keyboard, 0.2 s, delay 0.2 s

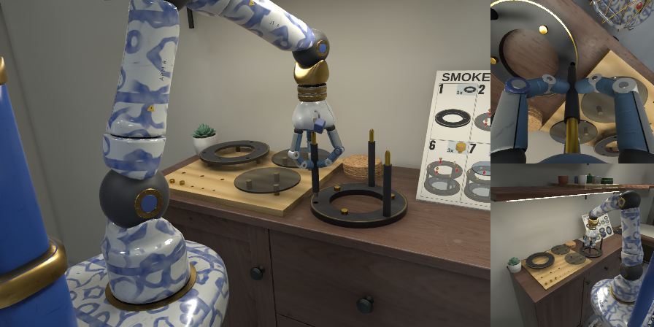R 121 328 888, -1 100 1, -86 -1 51, 10, tips 0 -13 132, 11 6 132, -12 7 132. Base. Camera 431, -3 33 94, 100 9 0

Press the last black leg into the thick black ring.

> f7 z11
